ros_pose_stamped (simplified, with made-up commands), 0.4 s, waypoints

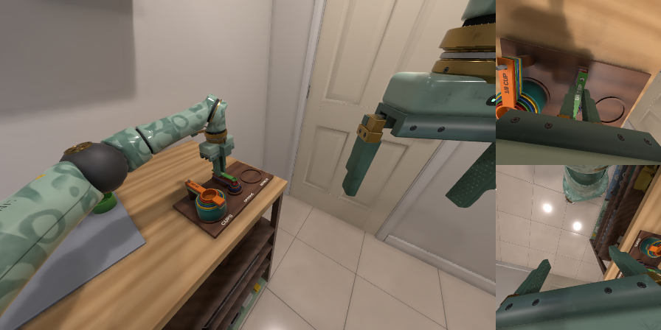R 384 -150 278, 0 0 -100, 0 100 0, 110. L 659 181 73, 0 0 -100, 89 -45 0, 14. Base. Camera 207 14 412, 82 13 -55, 15 -99 0
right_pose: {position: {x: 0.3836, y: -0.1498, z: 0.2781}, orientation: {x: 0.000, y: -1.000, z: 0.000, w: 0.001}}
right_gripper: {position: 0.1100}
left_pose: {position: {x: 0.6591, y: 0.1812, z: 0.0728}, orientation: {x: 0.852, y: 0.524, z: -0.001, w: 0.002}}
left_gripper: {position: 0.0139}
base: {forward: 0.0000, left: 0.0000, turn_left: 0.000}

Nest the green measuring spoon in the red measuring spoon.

right_pose: {position: {x: 0.3837, y: -0.1498, z: 0.2780}, orientation: {x: 0.000, y: -1.000, z: 0.000, w: 0.001}}
left_pose: {position: {x: 0.6595, y: 0.1801, z: 0.0660}, orientation: {x: 0.852, y: 0.524, z: -0.001, w: 0.002}}
left_gripper: {position: 0.0000}
base: {forward: 0.0002, left: -0.0001, turn_left: 0.000}
